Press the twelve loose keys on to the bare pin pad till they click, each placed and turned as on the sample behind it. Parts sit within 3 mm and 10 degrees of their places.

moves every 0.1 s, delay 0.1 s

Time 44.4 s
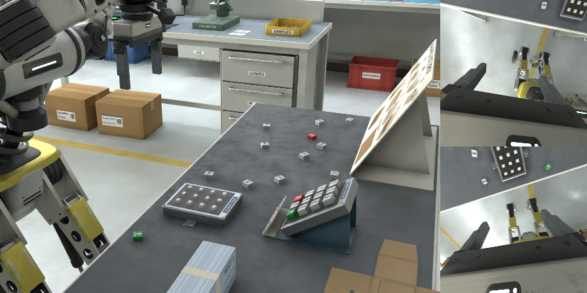C523 R457573515500600500458500409110e422534454 L454563575500600500458500409110e427521640

hold
B504500501
B514500502
B528500504
B541500506
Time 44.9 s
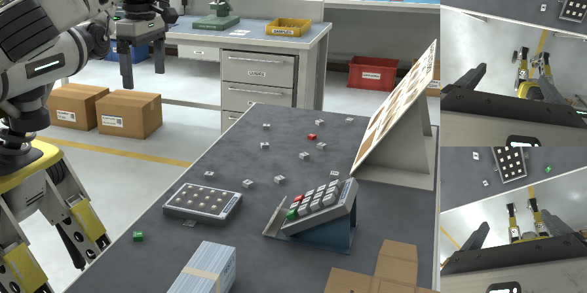C523 R462573513500600500458500409110e428534451 L459563573500600500458500409110e431521638

B551500508
B557501509
B560501510
B560501510
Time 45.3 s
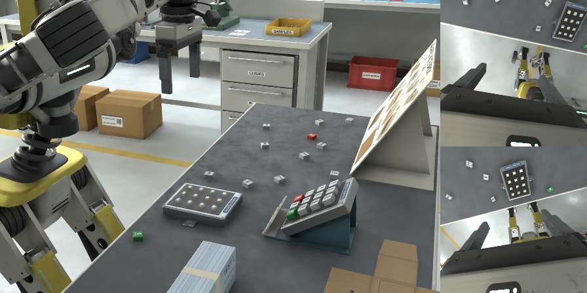C523 R482573506500600500460500408110e445534445 L477563566500600500460500408110e445521632

B557500509
B550500508
B540500507
B527500505
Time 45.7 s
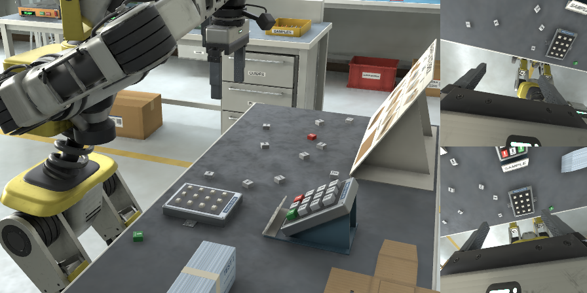C523 R505574499500600500463500407110e471534437 L499563559500600500463500407110e465521624

B513500502
hold
hold
hold
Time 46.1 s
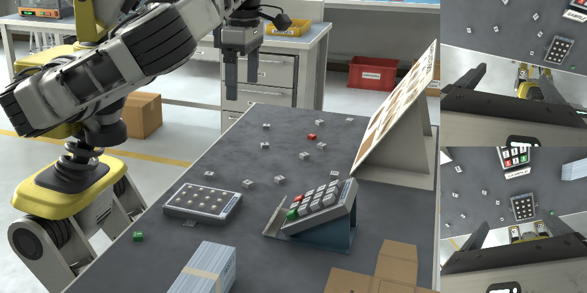C523 R510573498500600500463500407110e478534435 L503563557500600500463500407110e472521621

hold
hold
hold
R501507503500508500460 L500509508500495500460
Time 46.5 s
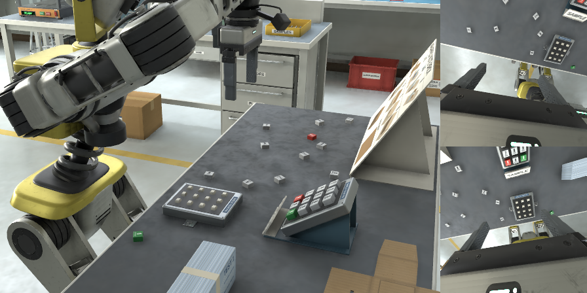C523 R509573498500600500463500407110e478534435 L503563557500600500463500407110e471521621

R502516507500518500460 L500519518500489500460
R503524512500527500460 L501528528500483500460
R503529514500533500460 L502534533500478500466e497545528
R503530513500534500500 L503534531500477500500e495546525
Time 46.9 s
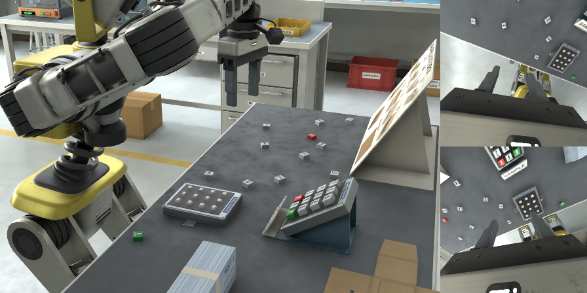C523 R510581501500600500437500422053e479535436 L503572566500600500482500402043e471529628

R503527512500531500500 L504531528500478500500e486534517
R503527512500530500500 L505530527501477500500e467509508
R504532513500535500500 L509535531501473500500e458494501
R504537515500541500500 L515539535501468500500e464491498
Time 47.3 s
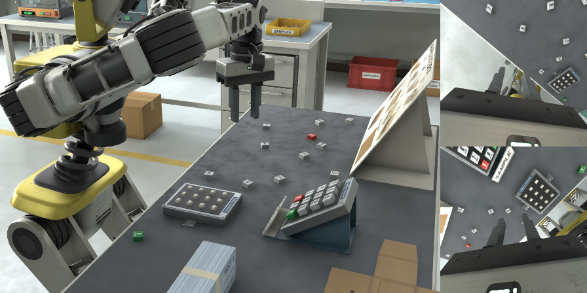C523 R512596508500600499405499468036e483537442 L505589581500600500523500403036e459542635

R504541517500543499500 L520541536500465500500
R504542517500544499500 L524541535500464500500
R504542517501543500500 L528540532501465499500
R505543516501542500500 L531539530501465499500
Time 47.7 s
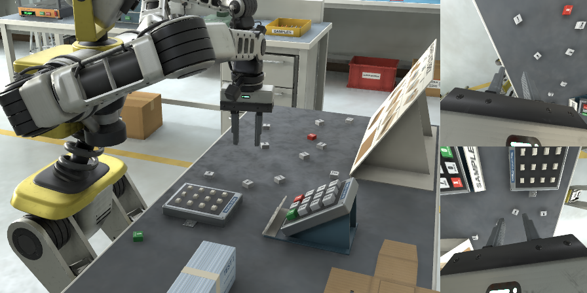C523 R513612514500600499403500525036e486540448 L513604594499600499564500423036e454540634

R504541514500537499500e507511522 L534540528501465499500
R503536511500529499500e506511519 L534541526501466500500
R502527507500519500500e504509513 L529539522500471500500
R501519504500510500500e503508507 L523535517500477499500
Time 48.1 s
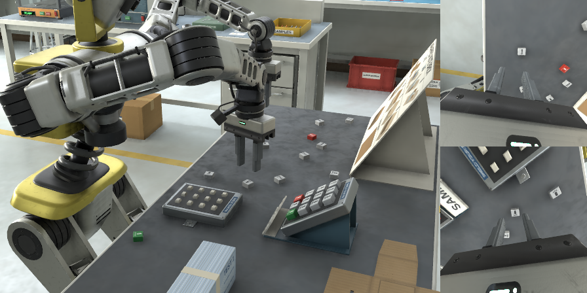C523 R515629520500600500427500568036e489546458 L527622606499600500593501464036e464542635

R500510502500504499500 L514527511501485499500
L508519506501492499500
L504509502
L501503500
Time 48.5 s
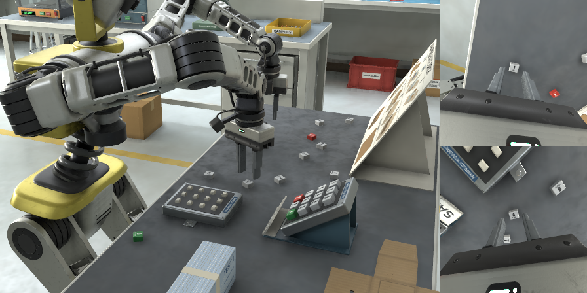C523 R515633520500600500431500573036e490548460 L532633610499600500599501483036e472547636

hold
hold
R500510500
R499518500
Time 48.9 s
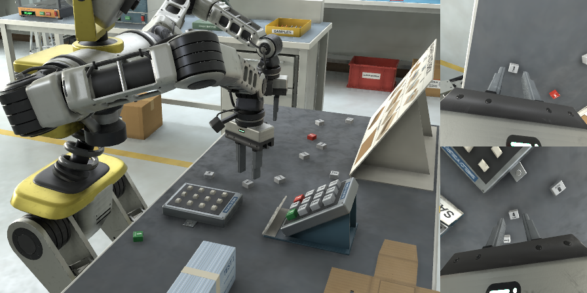C523 R515634520500600500431501573036e490549460 L532633610500600500598500483036e472547636

R499516500501500501500
R500508500501500501463
R500503500500500500500
hold
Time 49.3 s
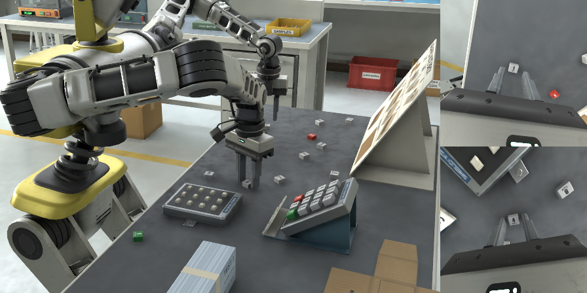C523 R515639520499600500431499573020e491552460 L532633610500600500598500483036e472547636

hold
R500498500500499500500
R498490498500494500500
R496482496500488500500
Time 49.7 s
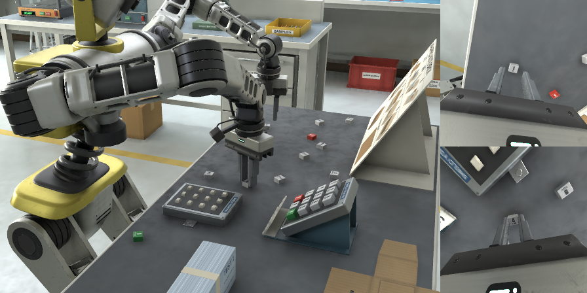C523 R514638520500600500430500571020e491552460 L532633610500600500598500483036e472547636

R492480493500478500500
R488482490500468500500
R486485487500461500500
R485489486500458500500
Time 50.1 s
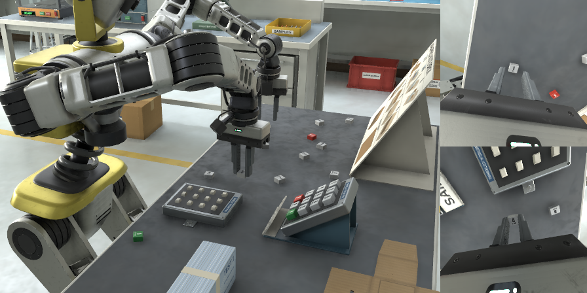C523 R510630517500600500408500539020e489547455 L532633610500600500598500483036e472547636

R485493486500457500500
R485495487500457500500
R484496486500457501500e495499483
R484497486500457501500
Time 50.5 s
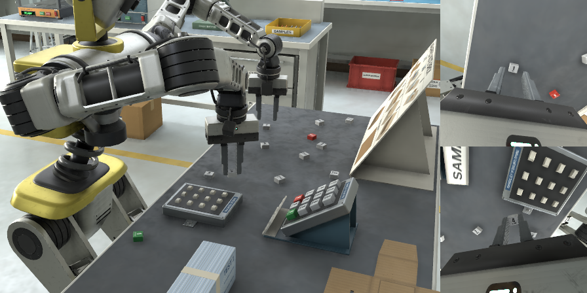C523 R503626510500600501405500468020e487546444 L532633610500600500598500483036e472547636

R484499486500457500500
R485501487500458500500
R487503488500462500500
R489504490499468500500
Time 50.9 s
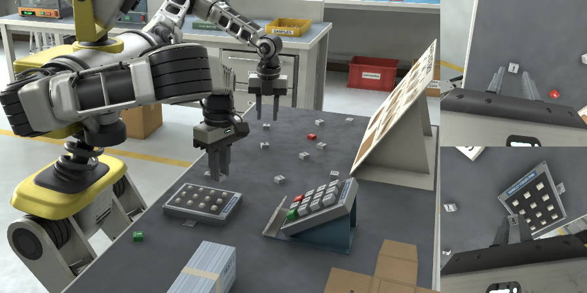C523 R497627504500600501442501419020e485548436 L532633610500600500598500483036e472547636

R492505493499477500500
R495505496500486500500
R497503498500494500500
R499501499500498500500
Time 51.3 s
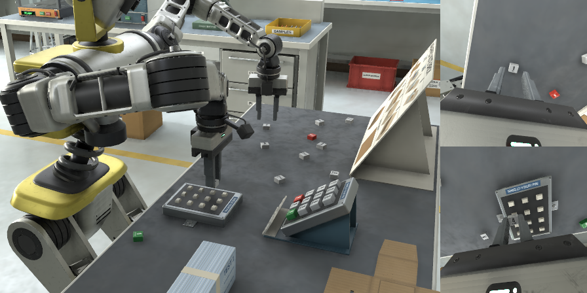C523 R494628502500600500462500407020e485549434 L532633610500600500598500483036e472547636

hold
hold
R500504500
R500509500
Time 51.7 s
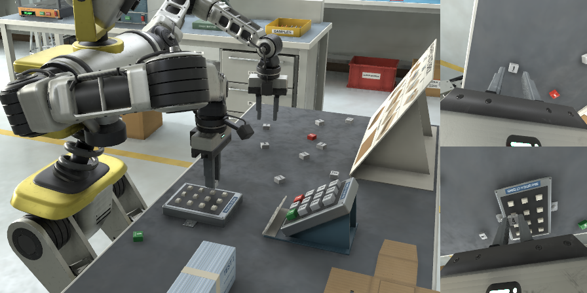C523 R494629502500600500463500407020e484550434 L532633610500600500598500483036e472547636

R500510500
R500508500
R500507500
R500506500e501500503
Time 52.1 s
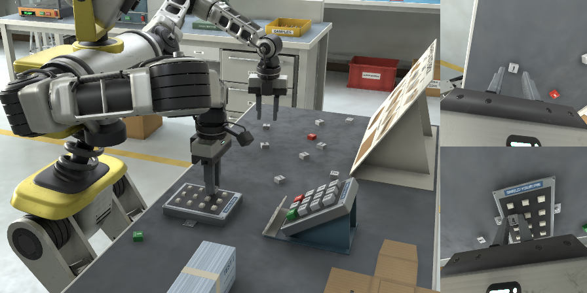C523 R494632502500600500463500407020e485552435 L532633610500600500598500483036e472547636

R500505500
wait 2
R500502500
R500500500
R500499500
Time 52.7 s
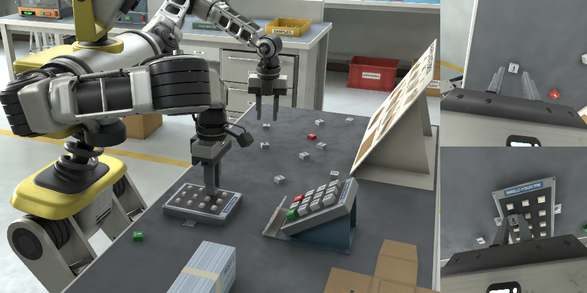C523 R494633501500600500463500407020e485551435 L532633610500600500598500483036e472547636

hold
L500499500
hold
L500501500
R500500500 L500510501500501500500
R500501500 L500517501
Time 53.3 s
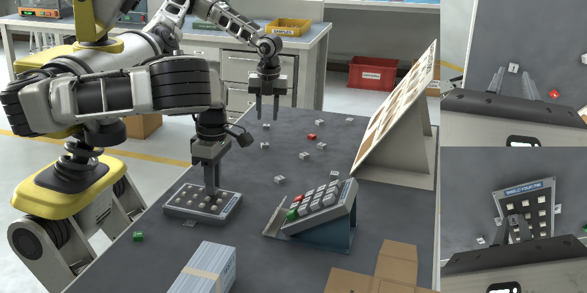C523 R494633501500600500463500407020e485551435 L532633610500600500598500482036e473547636

R500502500 L500515500500501500500
R500502500500500500514 L500508500500501500464
R500502500500500500505 L500503500
hold
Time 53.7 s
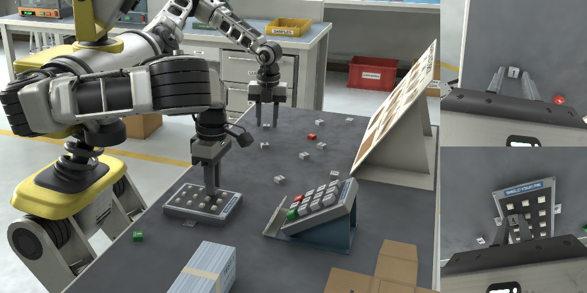C523 R494633501500600500463500407029e485551435 L532638610500600500598500481030e474549636

hold
R500499500 L500500500
R500493500 L500496500
R499486499500500500511 L499491499
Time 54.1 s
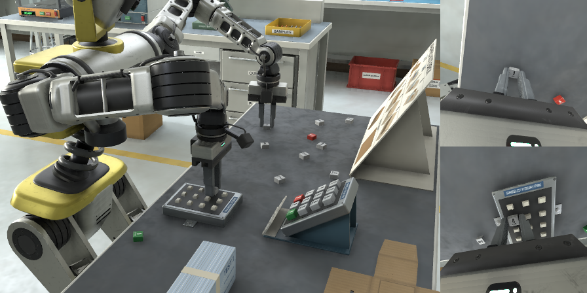C523 R494633501500600500463500407025e485551435 L532639610500600500598500481020e474549636

R493485494501498502500 L498488493500503500500
R486488487501495503500 L495488483500508500500
R477492477502491505500 L490487468500515500500
R468494470502488507500 L486485454499521500500
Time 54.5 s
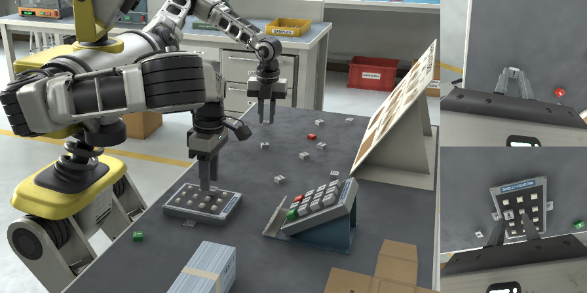C523 R491627499498600501467500406036e483549431 L531634607500600500597500475020e473548636

R462497465502485509500 L483486444500525500500
R460499463502484510500e472503464 L482488440500527500500
R458502462501484510500 L481491438500528501500
R459505462500485509500 L481494438499528501500
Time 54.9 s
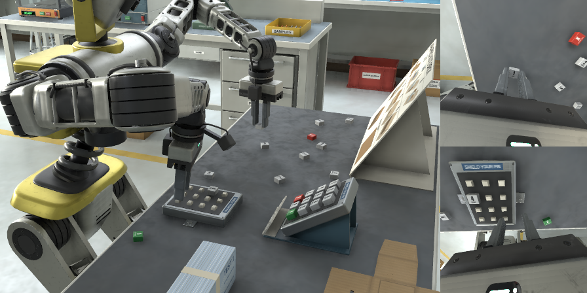C523 R476626484485599502487500401036e472550415 L525628584501600500582500443020e479553636

R464508467500487509500 L481496439499528500500e550567478
R471510473500489508500 L482496439500527500500e556566463
R480511482499492505500 L482497439500528500500e558556445
R489511489499495503500 L481498437500529500500e556537436
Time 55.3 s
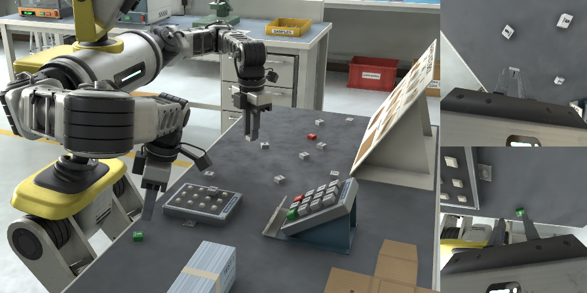C523 R461629469473596499507501400036e461554403 L517626557500600500551500414020e500580627

R495507495 L480499436500529500500e552514431
L481499436499529500500e545494431
L480501437499529501500e536483430
L480503438499528501500e527479430
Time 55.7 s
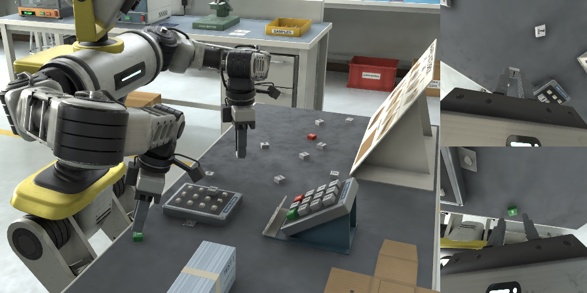C523 R458632466471596497511500401036e459556401 L508625526501600500504500400020e527585590

L483504444499525500500
L485505452499521501500
L489506465499515501500
L493506478499510501500
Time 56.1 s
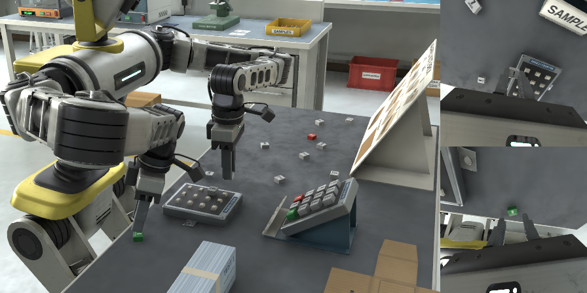C523 R458632466471596497511500401036e459556401 L503626505501600501472501404020e532583570

L497504489
L499502497499501500500
hold
hold
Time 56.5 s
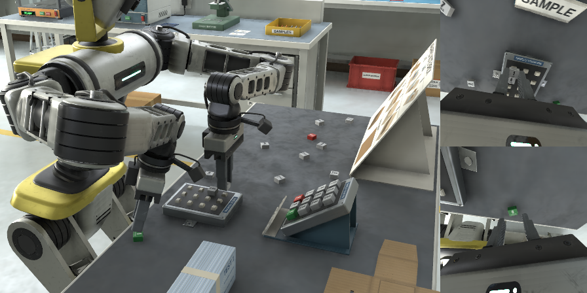C523 R458632466471596497511500401036e459556401 L501628499500600500464500407020e532584563

L500505500
L500509499
L501510500
L500509500
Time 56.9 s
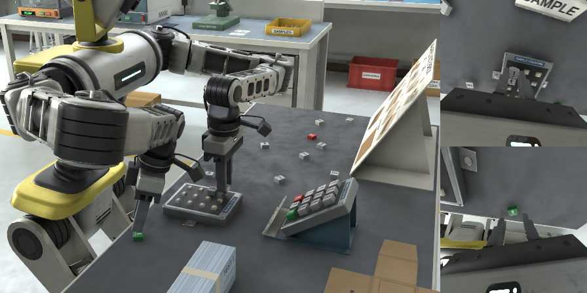C523 R458632466471596497511500401036e459556401 L501630499500600500464500407020e532585564

L500508500
L500506500
L500505500
hold
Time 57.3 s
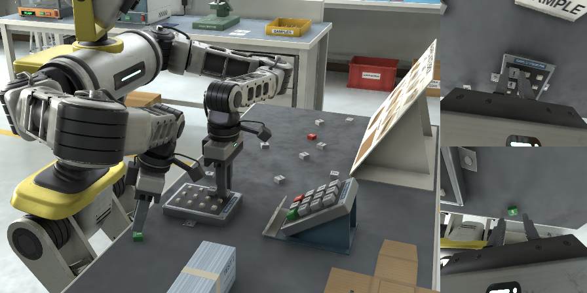C523 R458632466471596497511500401036e459556401 L501633499500600499464500407020e531586564

hold
L500502500
L500499500
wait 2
R500511500 L500500500
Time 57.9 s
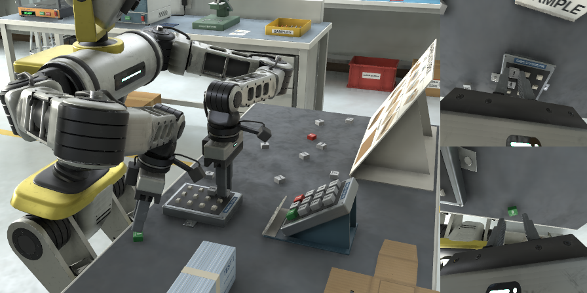C523 R458632466471596497511500401036e459556401 L501633499500600500464500407020e531586564

R500522500 L500501500
R500518500
R500509500500500500464 L500501500500500500514
L500501500500500500505
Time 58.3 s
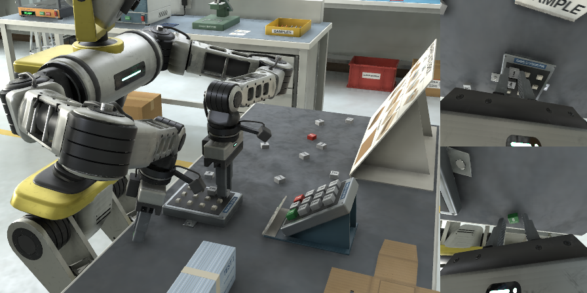C523 R458639466471595497511500401024e461560402 L501633499501600500464500407022e531586564

hold
hold
R501499501 L500499500
R502490503500501499500 L500493500
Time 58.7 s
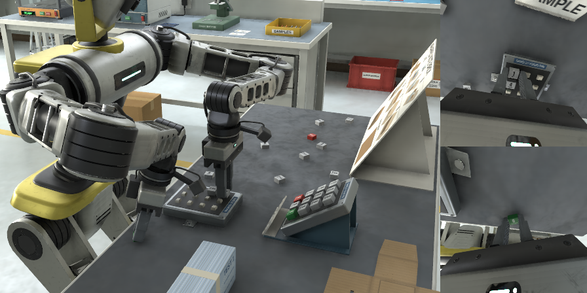C523 R458639466470595497511500401020e461560402 L501633499500600500464500407025e531586564

R504480506500503500500 L501487501500499500511
R511475516500509500500e508483509 L506487509500494500500
R519476527500514500500e517483516 L513491520500488500500
R526481536500519500500e524490523 L521493533500481500500
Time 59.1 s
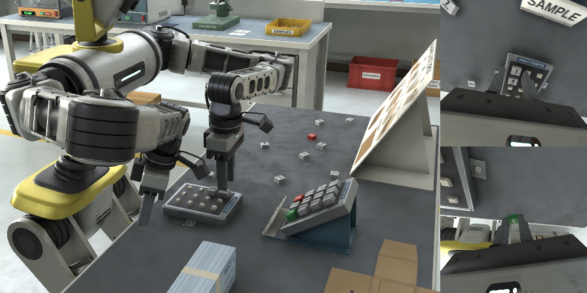C523 R463629473471596500499500400020e465554406 L504628503501600500472500404036e532584569

R528488540500522500500e526495525 L526495542500475500500
R526496538501521500500e524498526 L530496548500471500500
R522502532501517500500 L533498551501469501500
R515506522501512500500 L534498552501468501500
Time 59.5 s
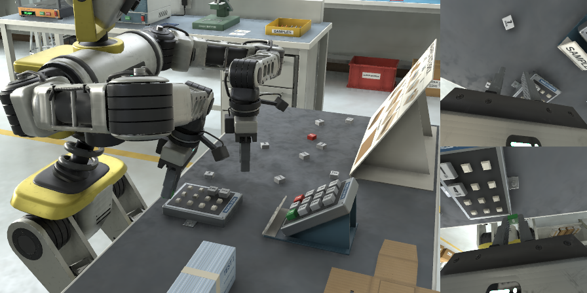C523 R472626488472596508472500404020e473552415 L514626521500600499508499400036e529582587

R509508512500507500500 L534499553500468500500
R504506505 L533499553500468500500
L533500553501468500500
L534500553501468500500
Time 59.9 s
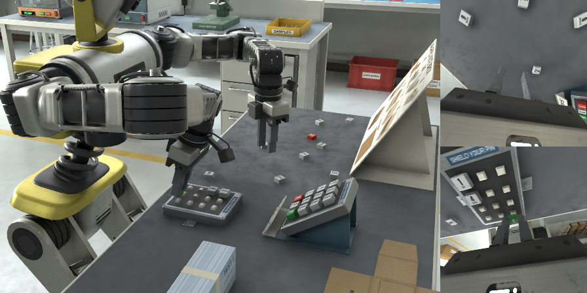C523 R476628493472596510463500407020e478554420 L528625544500600499554500416036e516578612

L534500553501468500500
L534500552500468499500
L533502553500468499500
L534502553501468500500
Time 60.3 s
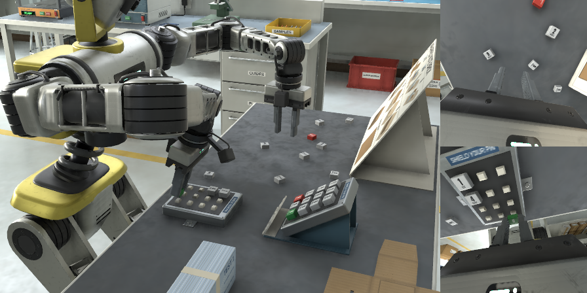C523 R476628493473596510464500407020e478554420 L543626568500600500587500451036e502573626

L534502553501468500500
L534503552500468500500
L534504552500468499500
L534505552501468499500
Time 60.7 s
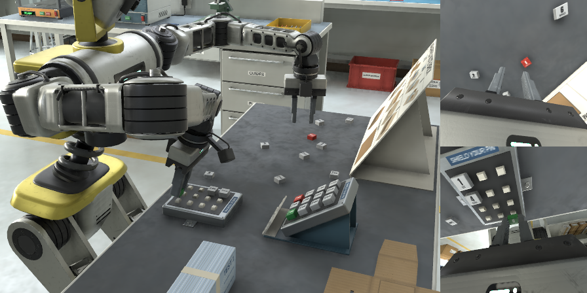C523 R476628493473596510464500407020e478554420 L557627591499600499600501499036e496571630

L533506551501468500500
L529508545500472500500
L524509537500477499500
L517509525501484499500e510501494
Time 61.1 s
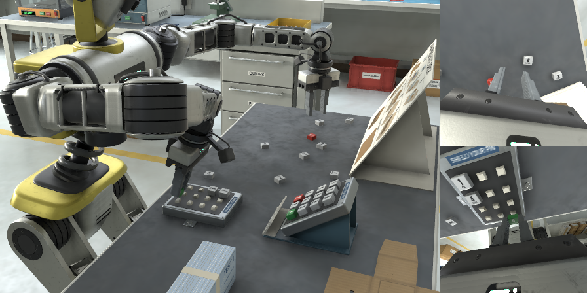C523 R476628493473596510464500407020e478554420 L570630613499600499591501542036e499573628

L511509514501491500500
L506506506
L502503501501499500500
hold
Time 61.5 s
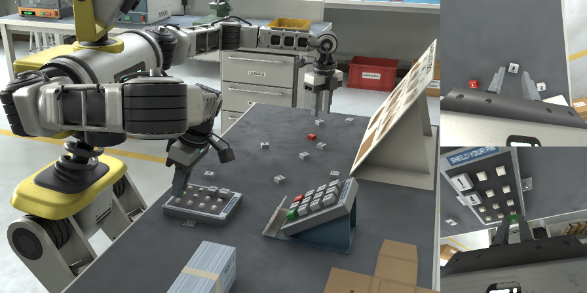C523 R476628493473596510464500407020e478554420 L573633619499600500585501553036e502573626

hold
R500504500 L500500500
R500508499
R499509499
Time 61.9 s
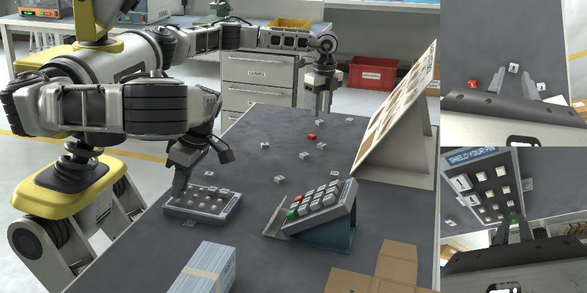C523 R476630493473596510464500407020e478554420 L573633619500600500585500553036e502573626

R500508500
R500507500
R500506500
R500505500
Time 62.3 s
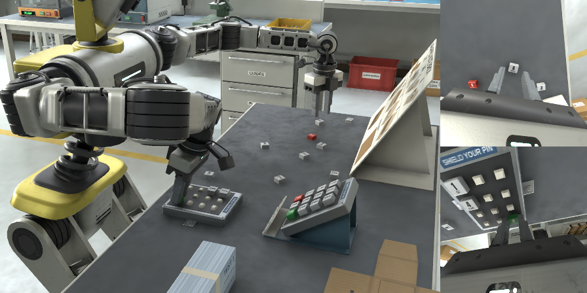C523 R476633493472596510464500407020e478557420 L573633619500600500585500553036e502573626

hold
hold
R500502500
R500499500
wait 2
R500500500 L500509500499501499500
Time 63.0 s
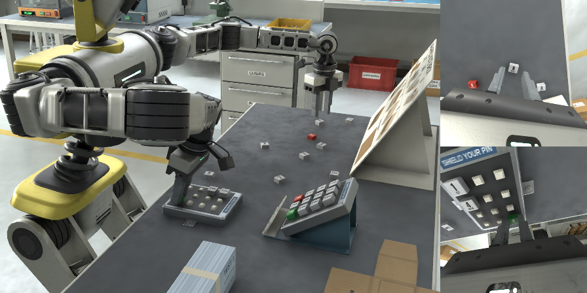C523 R476633493472596510463500407020e478557420 L573633619500600500585500553036e502573626

R500501500501500500500 L500518500
L499516500500501500500
R500501500500500500515 L500509499500501500464
R500501500500500500505
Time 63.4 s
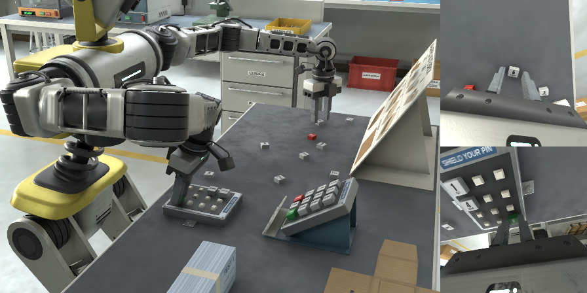C523 R476633493472595511463500407020e478557419 L573638619500600500585500552036e502574626

hold
hold
R501499500 L500500501
R500493500 L500496501
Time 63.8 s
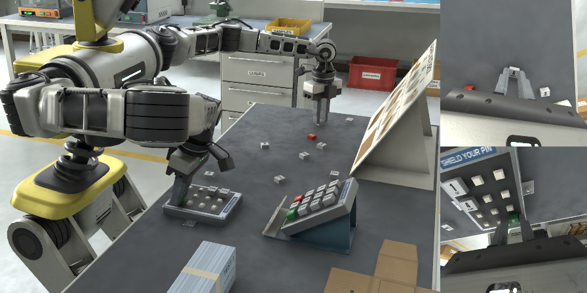C523 R476633493472595511463500407025e478557420 L573639618500600500586500552020e502574626

R500486499500500499535 L499491499
R500478497 L495489492500504500500
R501472493 L489490484500509500500
R504467480499500498500e480479485 L481489472500516500500
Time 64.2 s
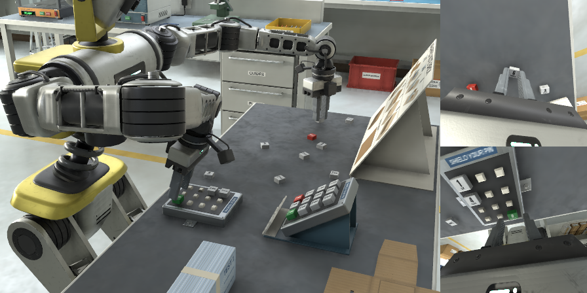C523 R476627492473596511463500407055e477554418 L573636617500600500587500550020e501574627

R507464466498500496500e468477474 L473487461500521500500
R510467453498500494500e459484469 L468487453500526500500
R512473443497500493500e453492467 L465489449500528501500
R513480438496500493500e452500469 L464491447500529501500
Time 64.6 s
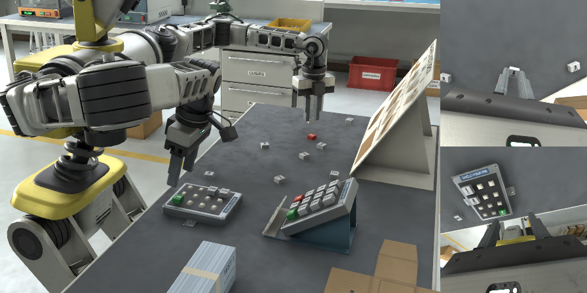C523 R479612478479597509463501407060e464546408 L562630601501600500598499522020e496571630

R513487436496500493500e452505473 L464493447500530501500
R513493435496500492500e453507478 L464495446500530501500
R513496435496500492500 L464496446499530501500
R512501442496500493500 L464496446499530501500
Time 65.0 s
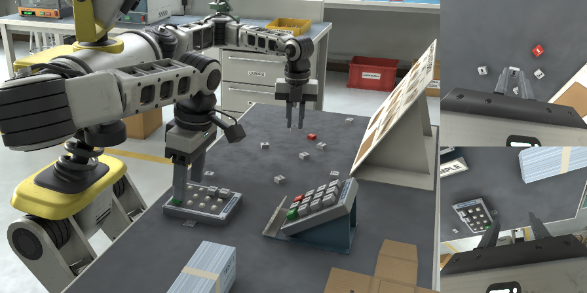C523 R486605448492600504463501407060e438549393 L545627575500600501596500472020e498572629

R510505452496500495500 L463497446500530500500
R508507466497500496500 L464497446500530500500
R505508479 L464498447500529501500e534510467
R502506490499500499500 L464499447500529501500
